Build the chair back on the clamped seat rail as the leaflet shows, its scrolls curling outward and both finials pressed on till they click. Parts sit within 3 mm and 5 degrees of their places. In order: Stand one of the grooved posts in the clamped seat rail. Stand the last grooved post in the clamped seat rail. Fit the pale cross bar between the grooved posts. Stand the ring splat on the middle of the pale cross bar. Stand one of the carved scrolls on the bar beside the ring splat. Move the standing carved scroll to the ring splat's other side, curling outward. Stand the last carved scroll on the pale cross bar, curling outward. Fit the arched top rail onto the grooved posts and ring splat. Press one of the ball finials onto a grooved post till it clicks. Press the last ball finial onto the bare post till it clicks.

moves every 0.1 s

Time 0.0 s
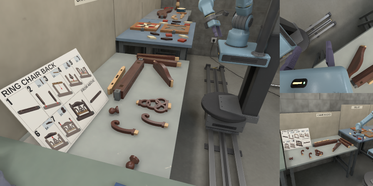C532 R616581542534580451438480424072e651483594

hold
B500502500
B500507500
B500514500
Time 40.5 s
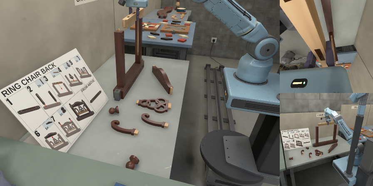C532 R489554519501600503403501526023e566514491

R484502506502500499500
R489505504502500499500
R495505502
R499506500
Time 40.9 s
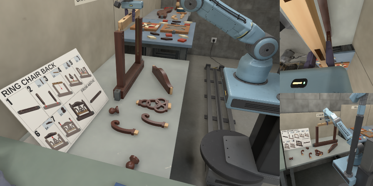C532 R485557521503600505403501526023e560524496

R501505500
R500504499
R499505497
R499506495
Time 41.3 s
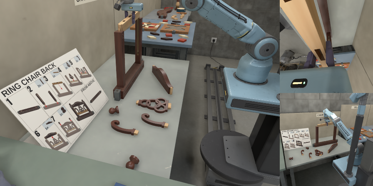C532 R485559520503600505403501526023e560523494

R499505496
R500506499499500500500
R500506500
R500506500498500500500
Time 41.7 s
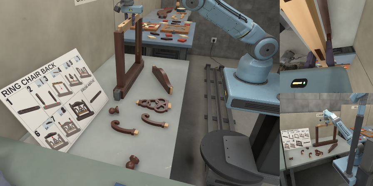C532 R485562519502600504404501526023e561522493

R500509501497500501500
R501510503496500502500
R501506501496500501500
hold
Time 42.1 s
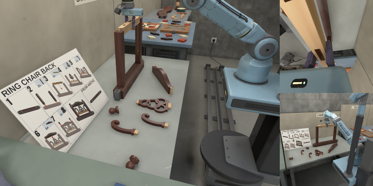C532 R485565520501600498404501526023e561521494

R500500500500500500500
hold
hold
R500509501
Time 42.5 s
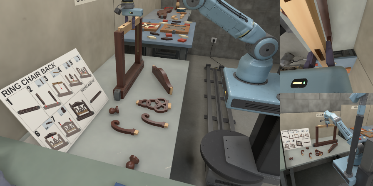C532 R485565520501600499403501526023e561521494

R500520501
R500530500
R500536499
R500540500
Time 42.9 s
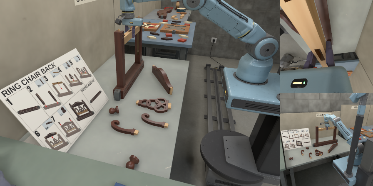C532 R485579520501600499403501526023e561522492

R500541500
R500541500
R500541500
R500541500
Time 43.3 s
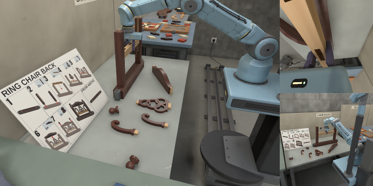C532 R485598520501600499404501526024e558526491

R500541500
R499538500
R500534500
R500526500
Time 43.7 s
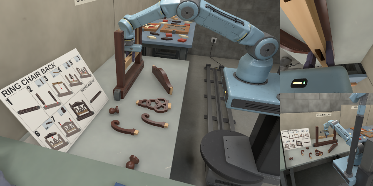C532 R485614520501600499404501526024e555533491

R500517500
R500508500
hold
hold
R500500500
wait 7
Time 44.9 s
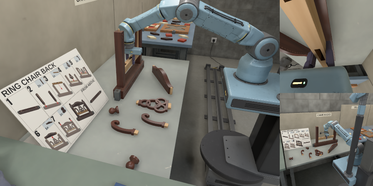C532 R485616520501600499404501526023e554535491

R500500500500500500540
R500500500500500500540
R500500500500500500540
R500500500500500500535
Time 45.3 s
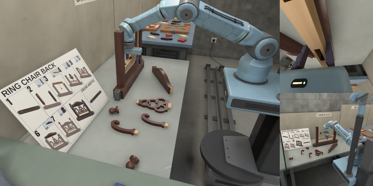C532 R485616520501600499404501526055e554534491

hold
hold
hold
R498501501
R497501501
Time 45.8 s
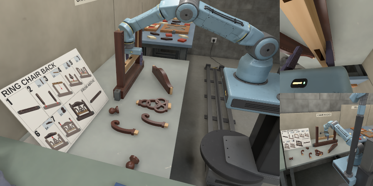C532 R484617520501600499404501526070e554535491

hold
R500500500
hold
hold
R500499500
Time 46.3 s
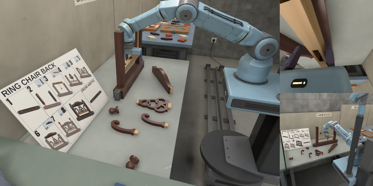C532 R484617520501600499404501526070e554536491

R500494500e500495501
R500486500e500487501
R500479500e500481501
R500477500e500480500
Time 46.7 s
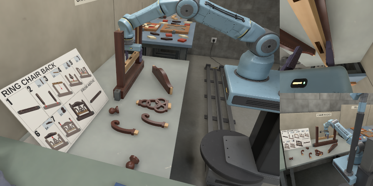C532 R484610520501600499404501526070e554530491

R500480500e500481500
R500484500e499483500
R500492500e498488501
Re499494501
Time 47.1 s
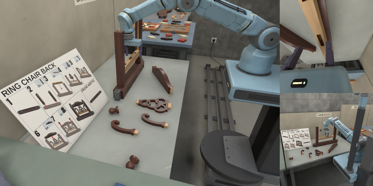C532 R484604520501600499404501526070e554523491

hold
hold
R500499500
hold
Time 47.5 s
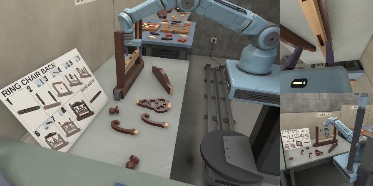C532 R484604520501600499404501526070e554523491

R501497499500495501500
R503493497500489502500
R507492493500480503500
R509494490501472505500
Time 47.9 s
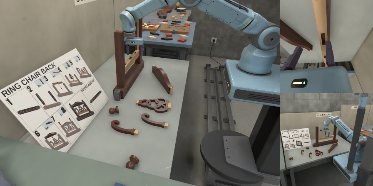C532 R486602518497600499400497504070e556518491

R511497487503464506500
R513499485504459507500
R513501484505457507500
R513501484506457507500
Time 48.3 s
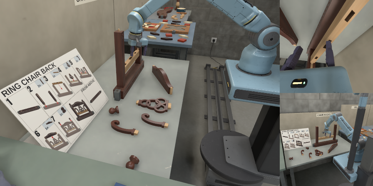C532 R491602513488599500412489453070e562507492

R514503482508456506500
R514505481509456506500
R514506479510456506500
R514507479510457506500
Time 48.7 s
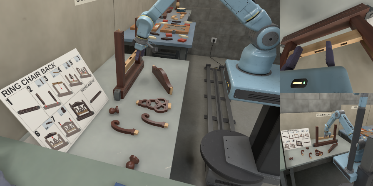C532 R498604503476597501469493405070e568499494

R514508477512457505500
R515510475513457505500
R514512471513457504500
R513513472514458503500
